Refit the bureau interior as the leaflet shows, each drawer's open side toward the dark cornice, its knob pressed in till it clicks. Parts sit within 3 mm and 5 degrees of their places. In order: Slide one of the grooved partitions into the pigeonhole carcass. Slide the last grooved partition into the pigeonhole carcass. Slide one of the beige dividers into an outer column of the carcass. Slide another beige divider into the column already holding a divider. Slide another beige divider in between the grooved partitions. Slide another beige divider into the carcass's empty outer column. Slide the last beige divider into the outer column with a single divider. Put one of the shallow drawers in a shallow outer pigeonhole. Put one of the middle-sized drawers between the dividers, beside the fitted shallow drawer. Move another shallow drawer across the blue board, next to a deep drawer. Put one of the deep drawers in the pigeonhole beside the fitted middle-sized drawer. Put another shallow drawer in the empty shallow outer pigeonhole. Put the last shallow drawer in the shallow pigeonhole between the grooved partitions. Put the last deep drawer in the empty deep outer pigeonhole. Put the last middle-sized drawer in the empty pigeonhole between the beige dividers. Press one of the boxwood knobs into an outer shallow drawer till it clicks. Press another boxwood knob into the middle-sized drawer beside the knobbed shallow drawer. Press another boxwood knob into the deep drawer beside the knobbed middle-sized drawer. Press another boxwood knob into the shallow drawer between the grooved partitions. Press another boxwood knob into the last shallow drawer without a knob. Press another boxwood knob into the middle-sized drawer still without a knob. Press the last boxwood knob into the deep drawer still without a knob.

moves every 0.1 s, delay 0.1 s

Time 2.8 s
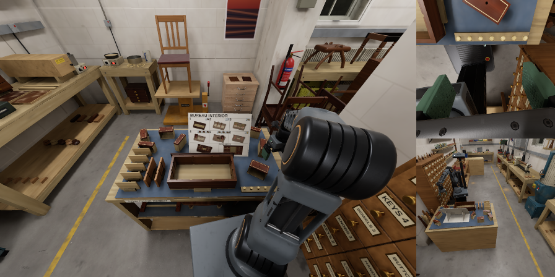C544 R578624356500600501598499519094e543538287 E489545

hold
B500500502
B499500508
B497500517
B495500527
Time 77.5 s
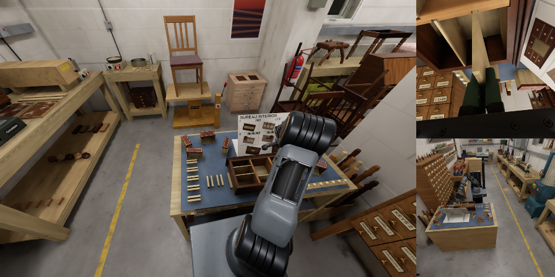C544 R611655381539592505486500599005e560557319 E489545

R500506501
hold
hold
hold
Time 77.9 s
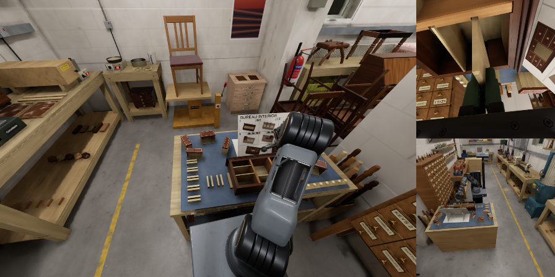C544 R611658382539592505486500599005e561558320 E489545

R500513500
R500526500
R500534500
R500534500
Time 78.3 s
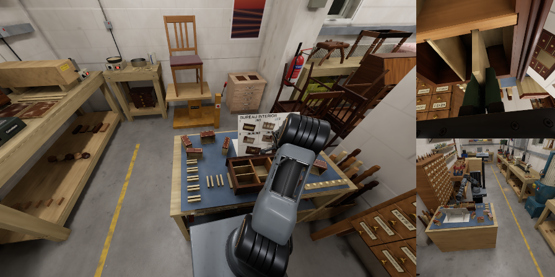C544 R611668381539592505486500599005e563563324 E489545

R500529500
R500520500
R500510500
R500503500500500500515
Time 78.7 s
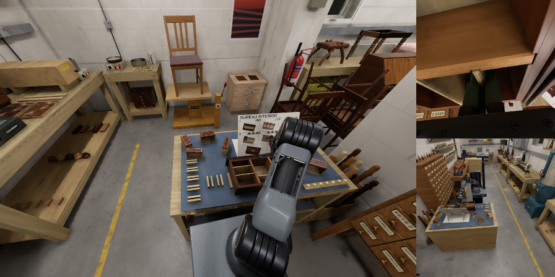C544 R611677381539592506486500599005e565568328 E489545

R500500500500500500510
hold
hold
hold
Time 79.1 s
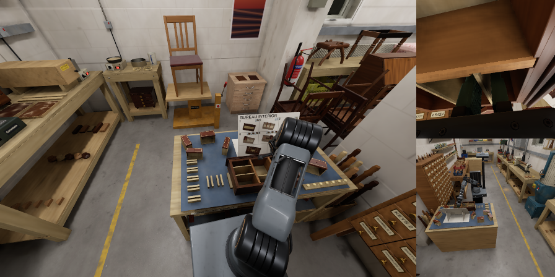C544 R611677381539592506486500599020e565568328 E489545

hold
hold
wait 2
R500484500
R498469500500500500540
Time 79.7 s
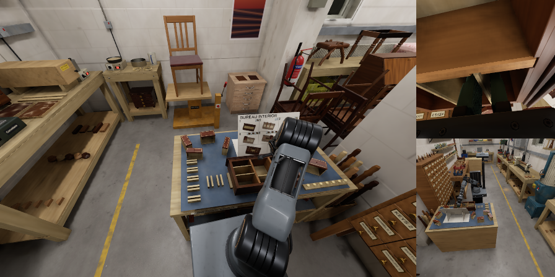C544 R611676381539592505486500599015e565568328 E489545

R485464502500501501500
R470469506500501503500
R457480509500501504500
R450491510500502505500
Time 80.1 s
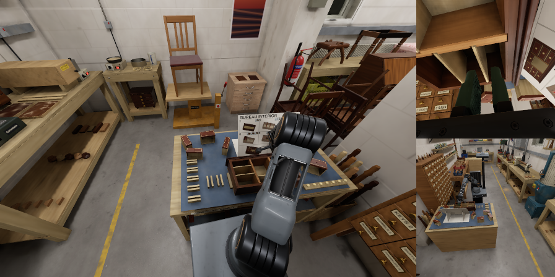C544 R602662383536593506487499599022e559560322 E489545

R447497511500502505500
R445500511500502505500
R445501510500502505500
R445500511500502505500
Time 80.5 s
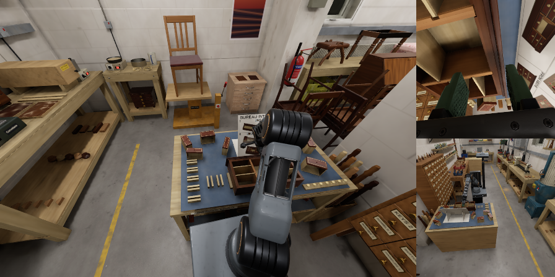C544 R579661388530595505490498599055e550557323 E489545

R446500511499502506500
R446500511499502506500
R446501511500502505500
R445500511500502505500
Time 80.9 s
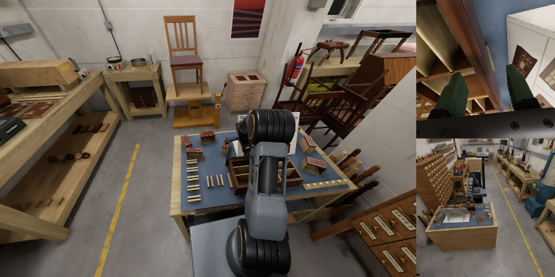C544 R555660392523597503493498600055e541557325 E489545

R445500511500501506500
R446500511500501506500
R446500511500502505500
R445500511499502505500
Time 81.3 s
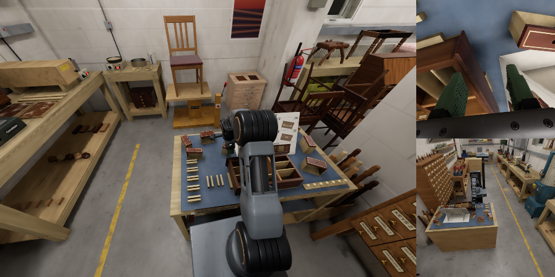C544 R531660397515599503496498600055e532559327 E489545

R446500511499502505500
R446500511500502505500
R446500511500502506500
R446501511500502506500
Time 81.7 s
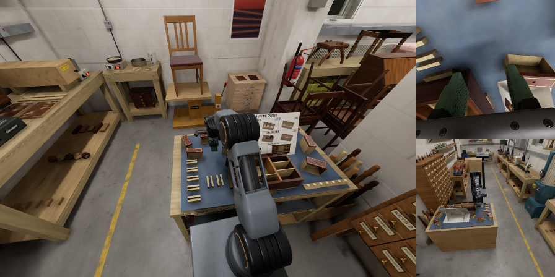C544 R507660402508600502499498600055e522564331 E489545

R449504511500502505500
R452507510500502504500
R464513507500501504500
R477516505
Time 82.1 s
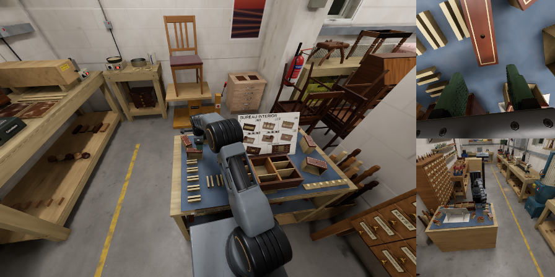C544 R486662406502600501502499600055e513573334 E489545

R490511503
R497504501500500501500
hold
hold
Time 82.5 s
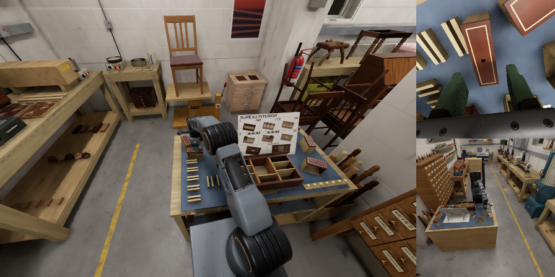C544 R481666407500600501502499600055e510578336 E489545

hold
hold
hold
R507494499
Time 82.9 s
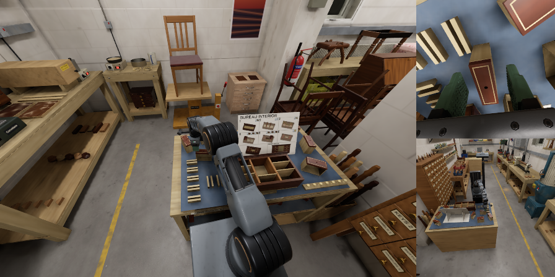C544 R481666407500600501502499600055e510578336 E489545

R517488498
R529491496
R535499495
R528507496
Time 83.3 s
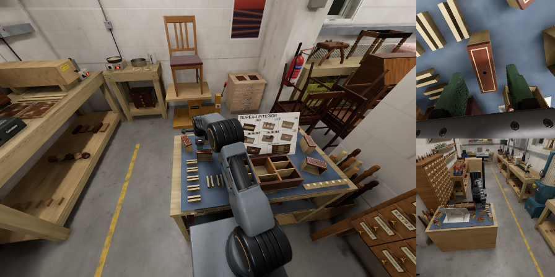C544 R490663406500600501502499600055e514573335 E489545

R517510498
R508508499
hold
hold
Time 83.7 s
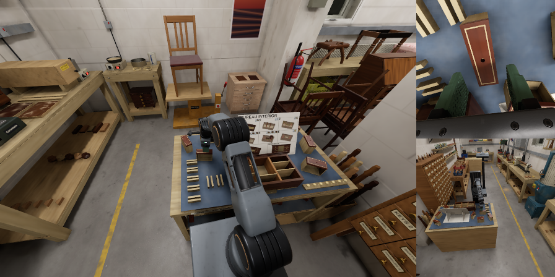C544 R497666405500600501502499600055e518571335 E489545

hold
hold
R495510500
R491520499
R492523499
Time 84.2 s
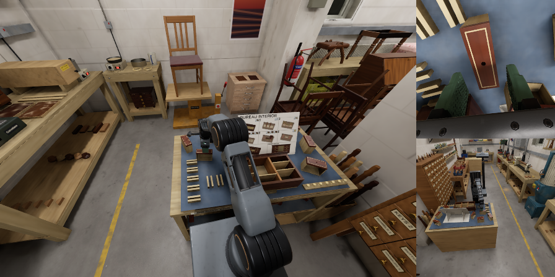C544 R496669405500600501502499600055e517572336 E489545

R496518500
R499510500
hold
R500500500
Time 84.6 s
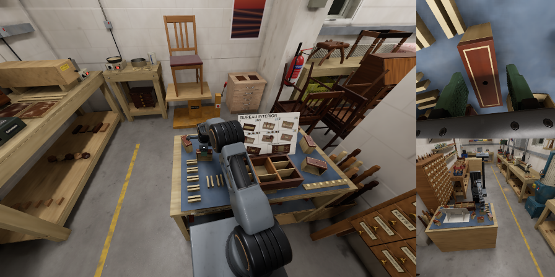C544 R494676405500600501502499600055e515577338 E489545

R500500500500500500460
R500500500500500500460
R500500500500500500460
R500500500500500500460
R500500500500500500460
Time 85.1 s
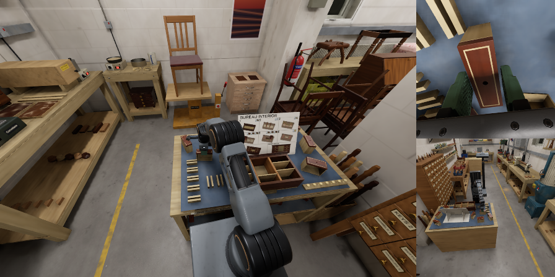C544 R494676405500600501502499600036e515577338 E489545

R500500500500500500490
R500500500500500500490
R500500500500500500490
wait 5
R501485500
R502469499500502500500
R506456497500509500500
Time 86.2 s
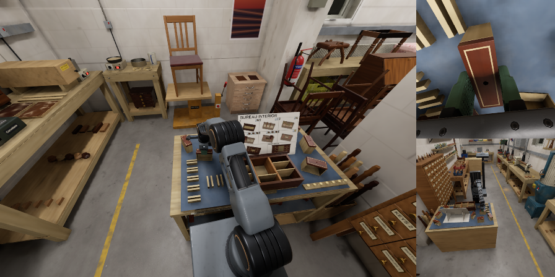C544 R494674404500600501502499600036e516576337 E489545

R510453495499515500500
R516457493499523500500
R520465491500530500500
R521476490500532500500
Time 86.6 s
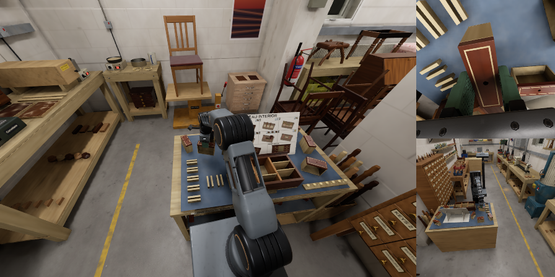C544 R500653402500600501530499595036e521562328 E489545

R521485490499532499500
R521492491499532499500
R522495491500532500500
R522497490500533500500
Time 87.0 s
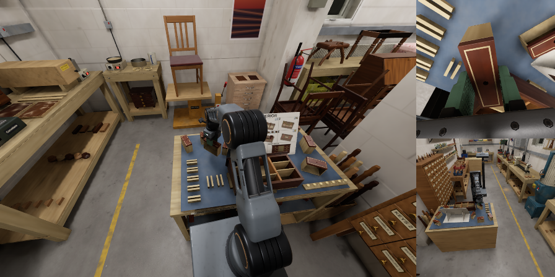C544 R508647398500600500567499574036e524558324 E489545

R521498490500533500500
R521498490500532500500
R522498491500532500500
R521498491500532500500
